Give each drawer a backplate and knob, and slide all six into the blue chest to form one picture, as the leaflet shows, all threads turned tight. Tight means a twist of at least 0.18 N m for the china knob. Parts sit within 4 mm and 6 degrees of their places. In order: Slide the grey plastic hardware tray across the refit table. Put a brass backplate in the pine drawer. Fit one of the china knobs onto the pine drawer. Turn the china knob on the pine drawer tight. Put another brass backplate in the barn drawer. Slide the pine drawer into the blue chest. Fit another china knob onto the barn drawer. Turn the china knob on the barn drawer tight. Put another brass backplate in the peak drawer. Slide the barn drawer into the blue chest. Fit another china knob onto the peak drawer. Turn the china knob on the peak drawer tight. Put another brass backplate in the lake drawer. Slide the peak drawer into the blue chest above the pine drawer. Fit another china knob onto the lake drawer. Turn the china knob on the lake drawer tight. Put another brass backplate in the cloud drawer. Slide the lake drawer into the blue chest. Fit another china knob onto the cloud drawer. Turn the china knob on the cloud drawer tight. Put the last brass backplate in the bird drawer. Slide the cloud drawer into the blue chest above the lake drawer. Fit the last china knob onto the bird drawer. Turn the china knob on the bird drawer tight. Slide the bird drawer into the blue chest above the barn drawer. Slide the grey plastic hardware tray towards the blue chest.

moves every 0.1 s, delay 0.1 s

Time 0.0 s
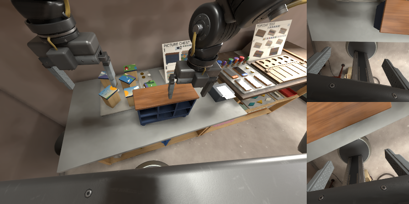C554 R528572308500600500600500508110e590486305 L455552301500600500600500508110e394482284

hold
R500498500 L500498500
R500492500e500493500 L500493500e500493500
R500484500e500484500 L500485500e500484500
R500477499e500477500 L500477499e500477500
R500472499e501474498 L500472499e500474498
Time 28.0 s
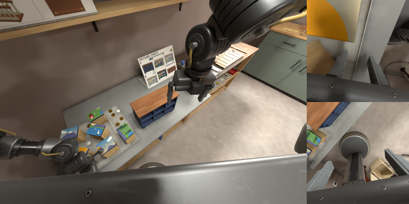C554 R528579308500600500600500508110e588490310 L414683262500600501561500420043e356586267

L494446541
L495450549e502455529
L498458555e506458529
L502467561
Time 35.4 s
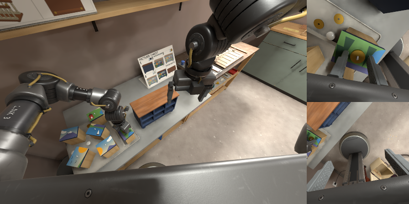C554 R528579307500600500600500508110e588490309 L452661310500600500583500444040e398567313

L486474526500504500500
L477485542500505500500
L470499555500506500500e486487495
L467510560500507500500
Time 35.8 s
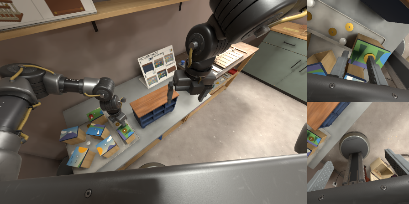C554 R528579308500600500600500508110e588490309 L445653322500600500580500440040e393559313

L468519559500508500500
L469527556500509500500
L471533553501509500500
L473539550501508500500
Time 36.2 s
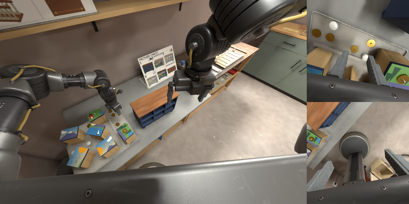C554 R528579307500600500600500508110e588490309 L433661344500600499573499431040e392560312

L476544543501507500500e532528508
L481548536501505500500e539533507
L487543525501504501500
L494533512
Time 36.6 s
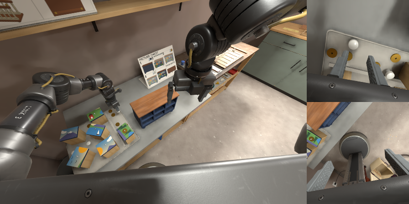C554 R528579307500600500600500508110e588490309 L424678360501600499567499425040e404570314

L499520504
hold
L500503499501500500500
hold
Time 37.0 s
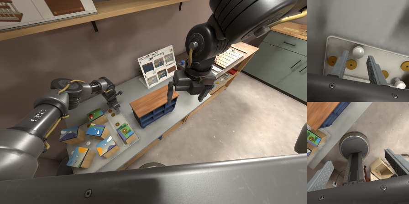C554 R528579307500600500600500508110e588490309 L423685362500600500566500425040e412578315

hold
L501508501
L500514502
L501517501
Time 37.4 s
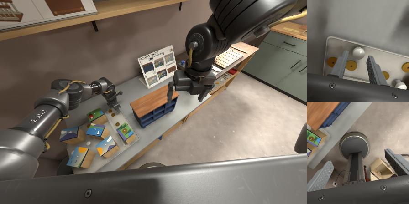C554 R528579307500600500600500508110e588490309 L423687363500600500566500424040e412578314

L500514501
L500509500
L499505500500500500460
L500502500
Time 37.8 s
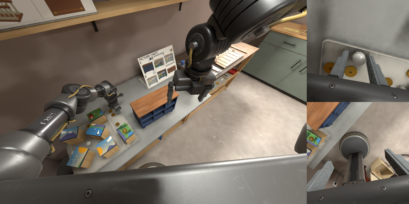C554 R528579307500600500600500508110e588490309 L423691363500600500566500425040e417584313

hold
hold
L500499500
L501492500
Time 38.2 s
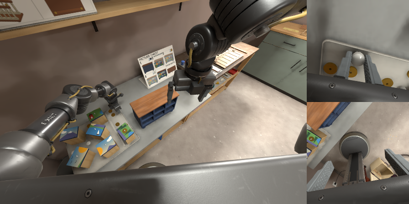C554 R528579307500600500600500508110e588490309 L423692363500600500566500424026e418584313

L501483498
L504467491500499500500
L509455481500497500500
L515446471500492500500e454456498
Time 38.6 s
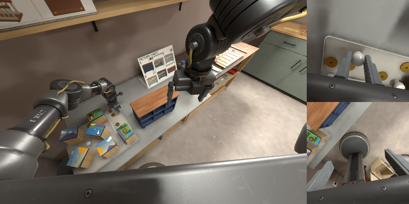C554 R528579307500600500600500508110e588490309 L424683361500600500566500425026e411578314

L519445462499487500500
L523448456499483500500
L526452452499480499500
L528459447499479499500e483482495
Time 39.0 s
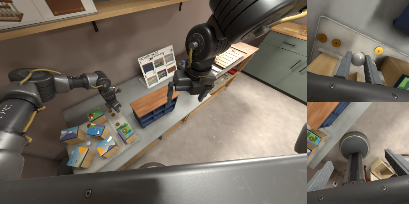C554 R528579307500600500600500508110e588490309 L432663347500600501579501438026e394564312

L529465443499478500500e492487498
L531474441499479500500e504484504
L532482440499480500500e513487508
L529497445499483500500e518499509
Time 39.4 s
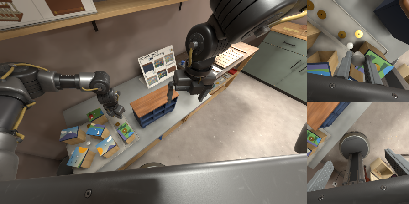C554 R528579307500600500600500508110e589490309 L444650325500600501593500463026e390557311

L523511454499487500500e519514507
L514520471499492500500
L506520488499496500500
L501513497
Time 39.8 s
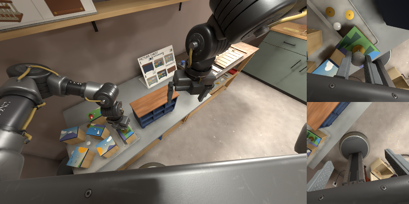C554 R528579307500600500600500508110e588490309 L451654310500600501597501477026e396560314

hold
hold
hold
L501501499
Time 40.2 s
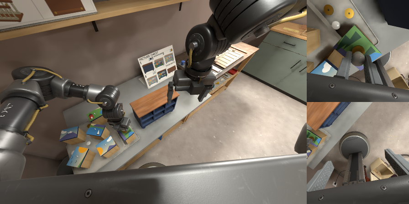C554 R528579307500600500600500508110e588490309 L452656310500600500598500478026e397563314

L500503500
L500504500
L500504500
L500504499
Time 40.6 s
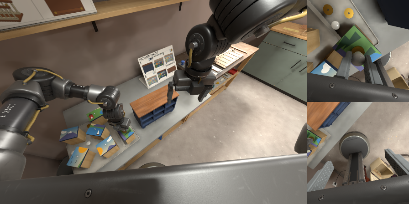C554 R528579307500600500600500508110e588490309 L452657309500600500598500478026e397563314

L500505499
L500506499
L500507500
hold
